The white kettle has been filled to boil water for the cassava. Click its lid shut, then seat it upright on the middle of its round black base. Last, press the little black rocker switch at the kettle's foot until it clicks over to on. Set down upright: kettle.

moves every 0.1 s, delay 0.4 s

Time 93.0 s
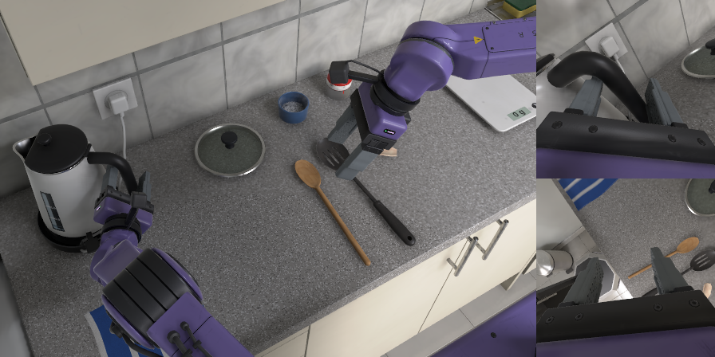C552 R531669392456590496491500600066e639612389 L436711420492505600577564503058e471645319

L501502489500500501500
L501501477e497488493
L502500460499500500497
L501500450498498499482
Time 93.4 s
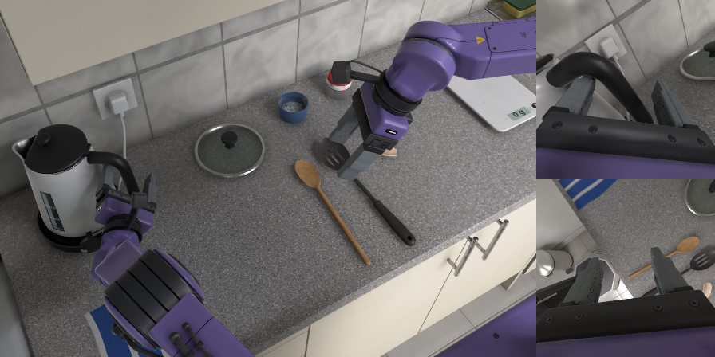C552 R532668392456590496491500600066e639612389 L436710420493504600578562503077e471645319

L497502454494494497500
L493505463489489495483
L490507472485485493500
L489508477483483493486
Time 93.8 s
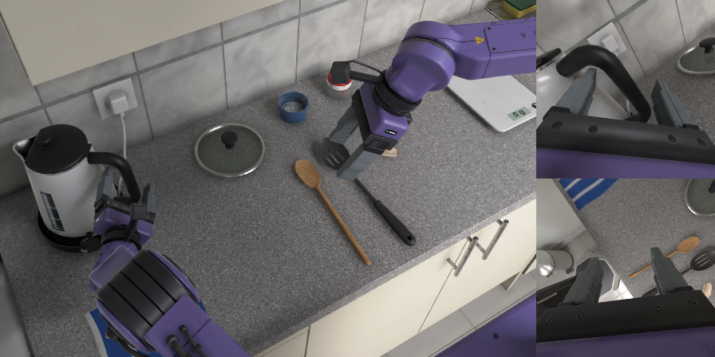C552 R532668392456590496491500600066e639612389 L436710413492504600578563503062e470642317

L488509479483483492500
L488509481483483492490
L488508482483483492500
L488508484482482492494
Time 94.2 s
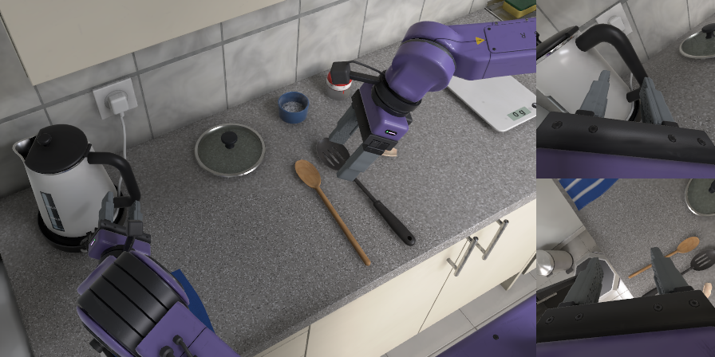C552 R532668391456590496491500600066e639612389 L434712401482516597580559506030e468633311

L489507486482482492500
L489507488482482492496
L490507489483482492500
L490507490483483492500
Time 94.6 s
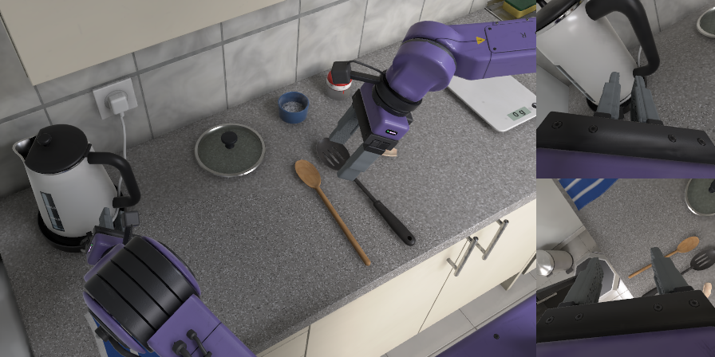C552 R532668391456590496491500600066e639612389 L430714395467535587584554510013e472624310

L491506490483483492500
L491505490484484493492
L494504492487486494500
L495503494490490496500
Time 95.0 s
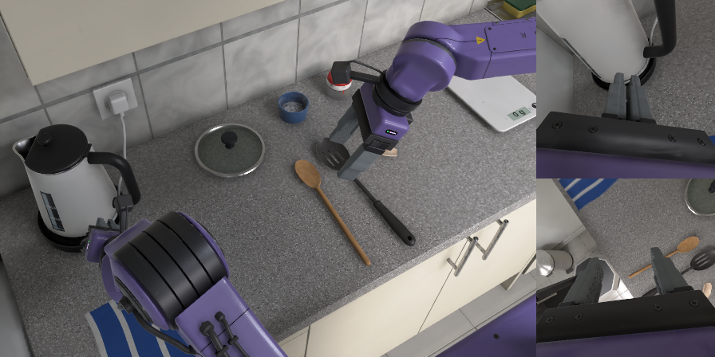C552 R532668392456590496491500600066e639612389 L427717391455554571586549517008e479618314

L498502497494494498500
hold
L499500499
hold
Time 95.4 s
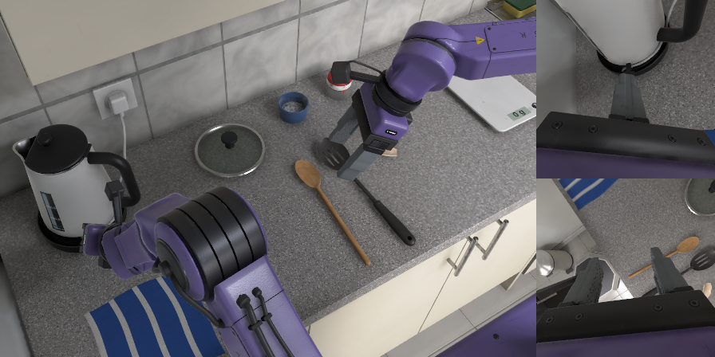C552 R532668391456590496491500600066e639612389 L424719388449568553586546523000e489616320

hold
hold
hold
hold
